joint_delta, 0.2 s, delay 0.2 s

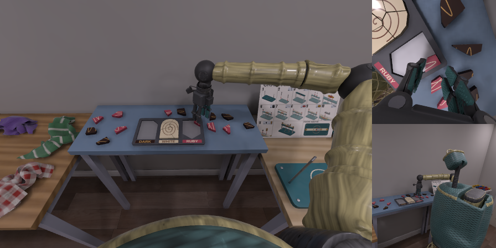R joints 106 57 74 115 -83 -84 30, 669 -256 63, 0 1 -100, 45 -89 -1, 48. Torso joints 573. Head -16 44. Camera 130 -23 566, 69 -20 -69, -28 -96 0

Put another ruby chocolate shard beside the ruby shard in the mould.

R530614477562485479814500
